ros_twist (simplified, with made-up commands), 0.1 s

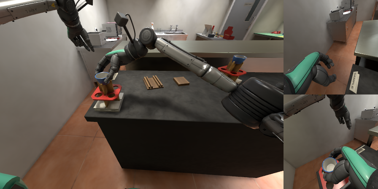R 443 215 1148, -54 47 -70, 64 76 1, 55, tips 15 12 124, 23 82 125, 6 81 125, -10 42 56, -22 42 51. L 659 376 1196, 23 -21 -95, -61 -79 2, 26, tips 15 -26 124, 24 -67 126, 6 -68 125, -10 -40 66, -22 -39 59. Base. Head 8 34. Camera 131 12 1333, 76 12 -64, 14 -99 -1

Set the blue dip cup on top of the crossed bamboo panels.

right_twist: {linear: {x: 0.000, y: 0.000, z: 0.000}, angular: {x: 0.00, y: 0.00, z: 0.00}}
right_gripper: {position: 0.066}
right_thumb: {thumb_x: 0.000, thumb_y: 0.000, thumb_z: 0.000}
right_index: {index_x: 0.000, index_y: 0.000, index_z: 0.000}
right_middle: {middle_x: 0.000, middle_y: 0.000, middle_z: 0.000}
right_ring: {ring_x: 0.000, ring_y: -0.011, ring_z: 0.046}
right_little: {little_x: 0.012, little_y: -0.015, little_z: 0.034}
left_twist: {linear: {x: 0.000, y: 0.000, z: 0.000}, angular: {x: 0.00, y: 0.00, z: 0.00}}
left_gripper: {position: 0.026}
left_thumb: {thumb_x: 0.000, thumb_y: 0.000, thumb_z: 0.000}
left_index: {index_x: 0.000, index_y: 0.000, index_z: 0.000}
left_middle: {middle_x: 0.000, middle_y: 0.000, middle_z: 0.000}
left_ring: {ring_x: 0.000, ring_y: 0.000, ring_z: 0.000}
left_little: {little_x: 0.000, little_y: 0.000, little_z: 0.000}
cmd_vel: {linear: {x: 0.000, y: 0.000}, angular: {z: 0.00}}
head: {pan: 0.00, tilt: 0.00}
